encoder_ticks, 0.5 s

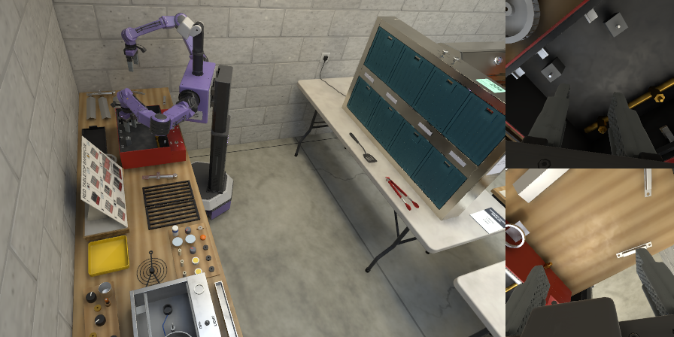R joints 151 27 32 95 -12 -89 58, 510 -210 324, 0 0 -100, 0 -100 0, 94. L joints 143 74 41 129 -47 -101 -124, 390 285 210, 0 0 -100, -41 -91 0, 42. Torso joints 695. Base. Camera -220 1748 1444, -7 -71 -70, -99 -4 14
3769,2359,2407,3128,1912,1037,2703,94,3680,2886,2512,3520,1516,900,636,42,695,0,0,2048

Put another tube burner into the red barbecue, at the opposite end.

3773,2361,2406,3132,1911,1038,2703,94,3683,2888,2512,3522,1516,898,638,42,695,34,3,2187
